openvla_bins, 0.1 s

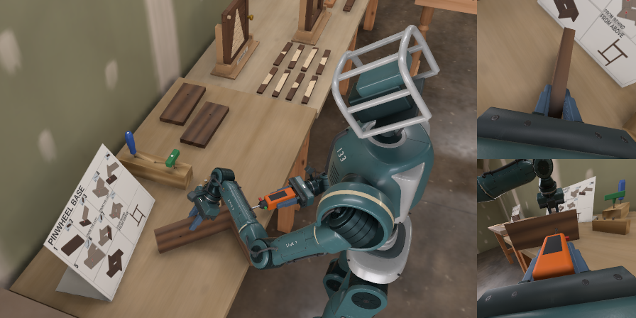R 135 145 1808, -92 29 -27, -40 -67 63, 42. L -156 214 1696, -51 74 44, -40 -65 64, 22. Base. Camera 2240, -2 -71 -71

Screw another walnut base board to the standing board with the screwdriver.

128 128 128 128 128 128 73 128 128 128 128 128 128 0 128 128 128
